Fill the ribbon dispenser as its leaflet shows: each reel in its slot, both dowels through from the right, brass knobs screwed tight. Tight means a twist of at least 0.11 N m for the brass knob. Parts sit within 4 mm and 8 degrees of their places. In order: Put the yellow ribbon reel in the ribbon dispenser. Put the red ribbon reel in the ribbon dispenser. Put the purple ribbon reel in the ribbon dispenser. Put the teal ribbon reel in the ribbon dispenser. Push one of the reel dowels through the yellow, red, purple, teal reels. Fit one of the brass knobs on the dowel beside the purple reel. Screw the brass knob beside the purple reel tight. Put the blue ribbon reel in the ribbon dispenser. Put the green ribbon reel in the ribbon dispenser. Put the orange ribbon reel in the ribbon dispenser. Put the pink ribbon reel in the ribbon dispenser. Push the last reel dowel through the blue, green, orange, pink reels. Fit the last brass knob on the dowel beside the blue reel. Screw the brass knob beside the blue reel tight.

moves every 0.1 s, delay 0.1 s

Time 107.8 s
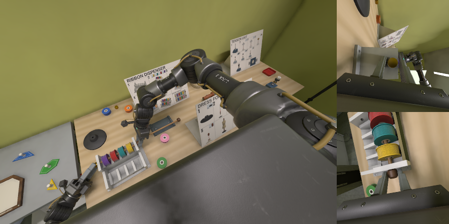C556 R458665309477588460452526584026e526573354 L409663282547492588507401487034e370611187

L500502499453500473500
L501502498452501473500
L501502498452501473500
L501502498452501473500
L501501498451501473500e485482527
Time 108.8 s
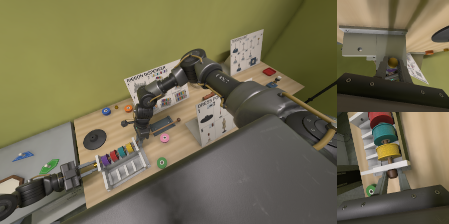C556 R458664309477589460452526584026e526573354 L409664281568552552451479585026e353588195

hold
L501500499500500500500
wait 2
L501500500507500504500
L501500500514500508500
L501499500518500510500
L501498500518501510500
L501498500519501510500
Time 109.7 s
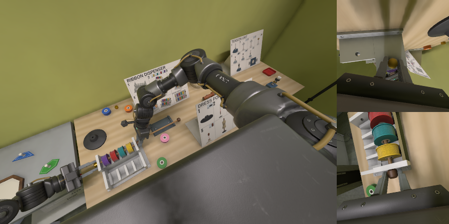C556 R459664309477588460452526584026e526573354 L409665281563550560453463580026e354588192

L501498500518501510500
L501499500514501508500
L501500500509501505500
L500500500507500504500
L500500500506500504500
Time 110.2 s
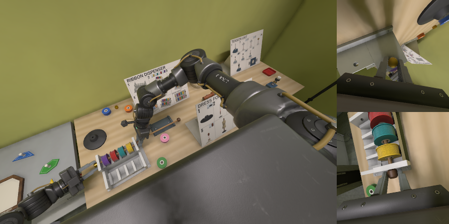C555 R458665309477588460452526584026e526573354 L409664281557541571461438568025e356590188

L500500500507500504500
L500500500507500504500
L500500500499500500500
L500500499496500498500
hold
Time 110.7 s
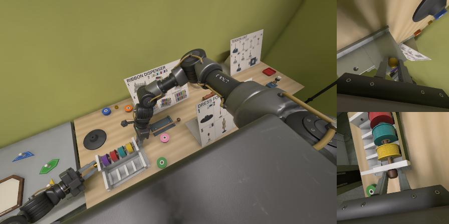C555 R458665309477588460452526584026e526573354 L409664282556539573463433564025e357591187

hold
hold
R500500500500500500515 L500499499500500500514
R500500500500500500512 L500499499500500500513
hold
hold
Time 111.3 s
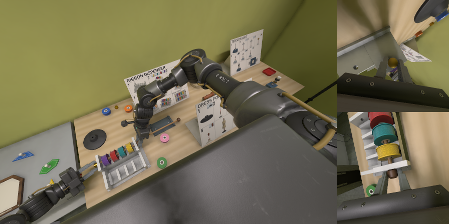C556 R458664309477588460452526584028e526573354 L409664281556540573463434565032e357591187

R501499500 L499500500
R505493504 L493497496
R509485509500500501506 L485491492
R517476510500501503500 L481477489
R524470505500503505521 L482462490500500500505
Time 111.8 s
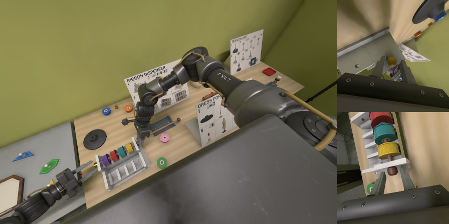C556 R461661311476588460452525584044e532569357 L405661279556540573462434565038e355585184

R531468493501507511500 L484452499500502504500
R535471478501510518519 L487452511501504510507
R538481468500512522500 L490473531502506520500
R538494466500512523500 L493498548503508528505
R535513469499511521500 L493513559504510532500
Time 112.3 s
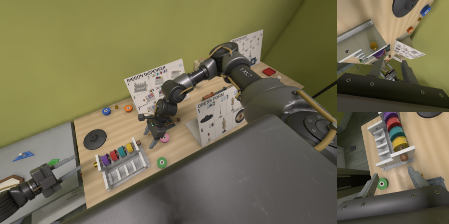C555 R475648305452581466459514590076e559571360 L398643283553547571475429565045e351573183

R530529474500511518500 L493519560503511533505
R528539476500510516500e570557447 L493520559503510533500e502524560
R527543478501509515505e558548445 L493519559503510534505
R519543482501507513500e537539453 L492518559503510534500
R509541486501505509500e515532466 L493518559503509533506
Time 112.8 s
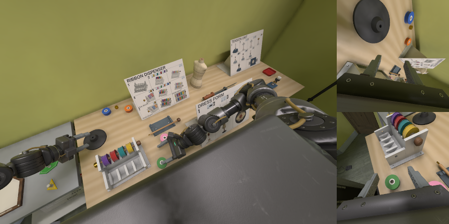C555 R491661291424561477473503596076e596599338 L394652313532568567531426560060e352587210

R499533491500503505500 L492519560504509533500
R495523496500502502497 L492519559504510533505
R496511498 L492518559503510533500
R499504499 L493516560503509534505
L493516559504509533500
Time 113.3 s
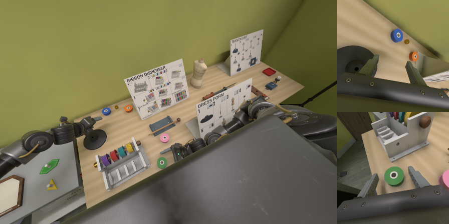C556 R492675287418554481478500598078e599610328 L390662347499573568580460544076e365595247

L494517557504509532500e535505552
L493521549503507526500
L493525541503505519500
L494525525502503510500
R500500499 L497519513501501504505
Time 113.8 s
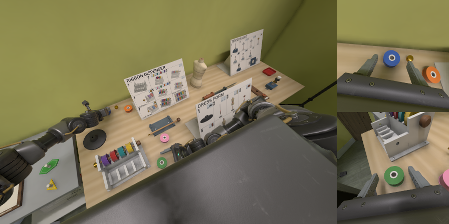C556 R492675287418554481478500598078e598610328 L387671371478565573595497532076e379598266

L498511504
hold
L499502499501500500497
hold
hold
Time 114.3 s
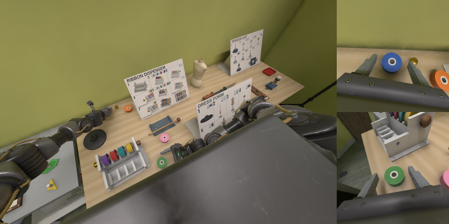C555 R492675287418554481478500598078e598610328 L386676375476563574595500531081e385600269

hold
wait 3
L500501499
hold
hold
hold
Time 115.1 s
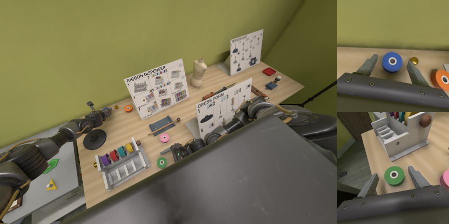C556 R492675287418554481478500598078e598610328 L386676374476563574595500531078e385601269

L499506503
L499512505
L499515504500499500500
L499513503500499500468
L500509501
hold
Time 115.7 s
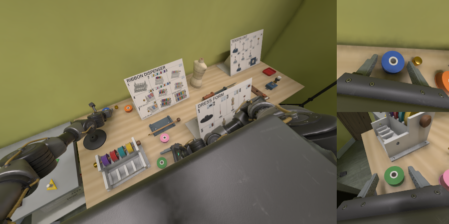C556 R492675287418554481478500598078e598610328 L385682376476563574595500532078e391603271

hold
hold
hold
L500498500
L500489499
L500478497
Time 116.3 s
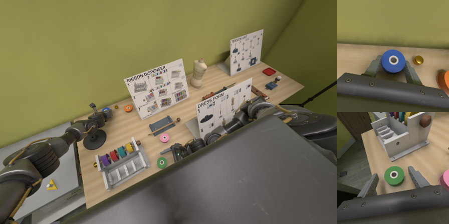C556 R492675287418554481478500598078e598610328 L385682376476563573595500532057e392604272

L501464491498502501500
L502454482494504503500
L503452468488508506500
L505457456483511508500
L505461449479513509500
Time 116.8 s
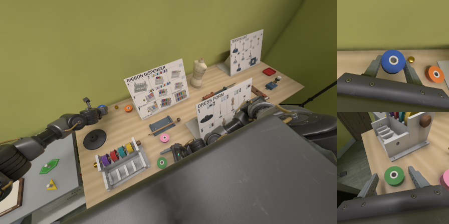C556 R492675287418554481478500598078e598610328 L386665368477568569596507526057e376593265

L505461447478513510500
L507463446478513510500e488462505
L509466445477513511500e495456514
L513470441476514511500e502444522
L516475439475514512500e508434528
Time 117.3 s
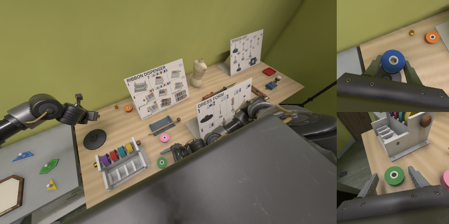C556 R492675287418554481478500598078e598610328 L391644339477586545595529493057e365568266

L520482437475513512500e519435533
L524487437475513512500e531437536
L527493436475513512500e543444540
L528496438476513512500e555451542
L530498439476513512500e570458544
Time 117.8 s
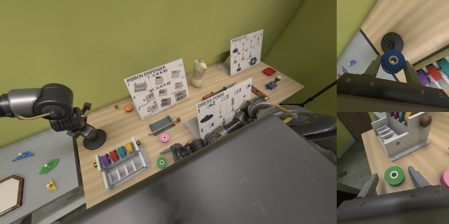C556 R492675287418554481478500598078e598610328 L403636307466593515582537457057e382539284

L531498439476513511500e582465541
L530498439477512511500e583481535
L530498439477512511500e576501529
L531501440477513511500e575522524
L531507445478513511500e573535520
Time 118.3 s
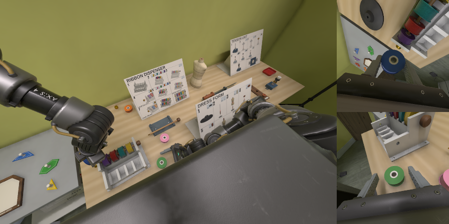C556 R492675287418554481478500598078e598610328 L418636277449585490562528426057e420533301

L529525464484509508500e559549513
L526543486490505505500e539560507
L518553501495502502500e520560501
L510550507
L503539507
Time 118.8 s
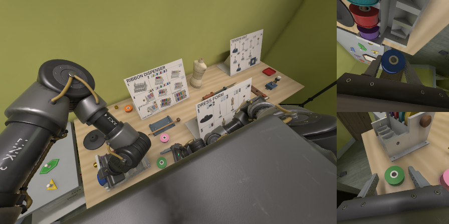C556 R491675287418554481478500598078e598610328 L430651265439576479550517415057e438555304

L501527504
L500513502
hold
hold
L500500500
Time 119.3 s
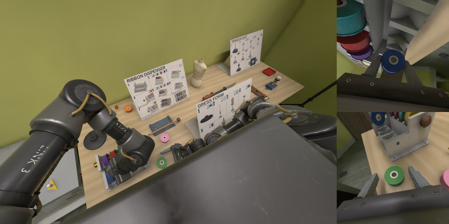C555 R492676287418554481478500598078e598610328 L431663267439577480550517415057e439566303

hold
R499501500 L500502500
R498504500 L499506500
R498508500500499500500 L499511501500501500500
R497510500 L498514501
R497511499 L499515502
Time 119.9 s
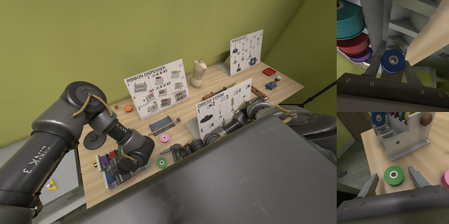C556 R491678287418554481477500597078e596611328 L431666268439577480549517415057e439569302

R498511499 L499514502e497514497
R499510500 L499512501e495514497
R499508500 L499509501500500500500e493513497
R499505500501500500468 L499506501500500500514e495511497
L499503501500500500507
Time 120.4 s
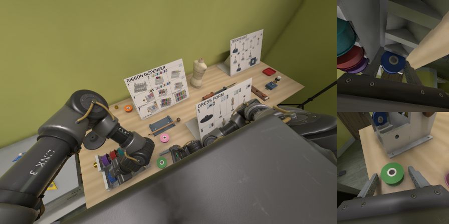C556 R490682287418554481477500597078e595613327 L430672268439577480549517415057e438574301

hold
hold
hold
hold
R501494500 L501495499
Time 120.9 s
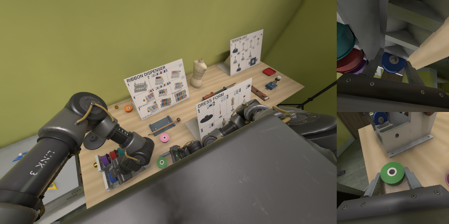C556 R490683287418555481477499597057e595613327 L430673269439577480549517415064e437576301

R502484500 L501485497
R500471502498502499500 L503472497501500500500
R497458506495505498500 L504459499502499499500
R490450513489511497500e501481517 L503458514507496496504e491450507
R480451520482518494500 L500468536515492491500e474446504
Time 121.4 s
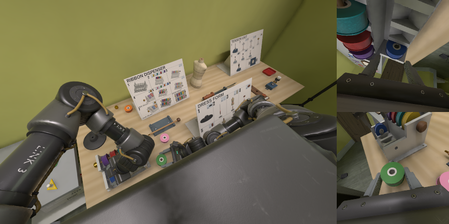C555 R489669289419555483482505598057e598609329 L431660268440578482550518415064e436567303

R473455525478523493500e488490515 L498479555521489486507e460450499
R470456527476524492500e470479530 L497485563524488484500
R472458526476525492500e459469541 L497489558522490486500
R473461524478524492500e451460544 L498492545517492489500
R476466520478523492500e449455538 L498495535513494492503
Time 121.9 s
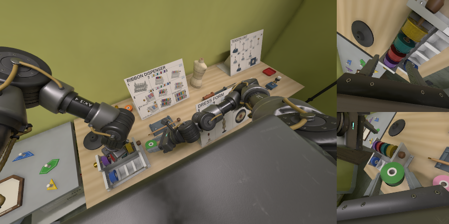C556 R477646301421561493524542588057e587598343 L431650295461592503569532435071e419544302

R478471515478522492500 L499496530512495493500
R478475511477523492500 L499497533513494492503
R478479507477524491500 L498499546518492489500
R478482504476525491500 L497502559523490486500
R479487499475526491500 L497506565525488484500
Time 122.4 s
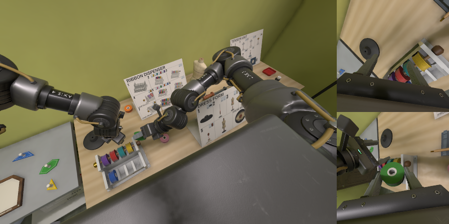C556 R464632308429570498563565543057e552566360 L430649318476593527583534457077e402543296

R481492494475526491500 L497511566525488484500
R483496490475526491500 L497516565525489484500e465544480
R484499487475525491500 L496520563525489485500e470549481
R484500485475526491500 L495523561524489485500e482548484
R484501484476525491500 L495523556523490486500e493545488
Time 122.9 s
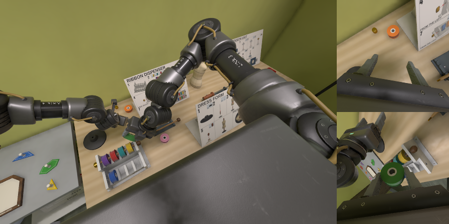C555 R456630304438579495578561488057e531551358 L428656348489581557596523485077e389558290

R484500484476526491500 L496519546519492489500e496544488
R484501484475526492500 L497515535515494492500e500538490
R484501483475526492500 L498512530513495493500
R485504481476525492500 L499514529513495493500
R489515476478523493500e484519493 L500521532512496493500e520537497
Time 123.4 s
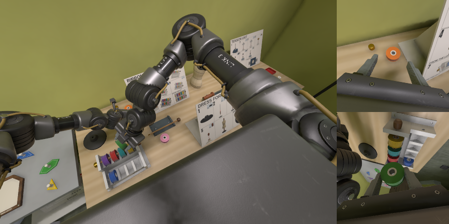C555 R447631295447584486567531433057e517547353 L426665369492563577600508503077e389577285

R495530471481519494500e485534492 L499527531510496494500e526543496
R503542470488512496500e489548491 L499525523506498496500
R510550471494506498500e494555490 L501520513503499498500
R511551476e500555490 L502510505
R509545484e505547491 L503504500
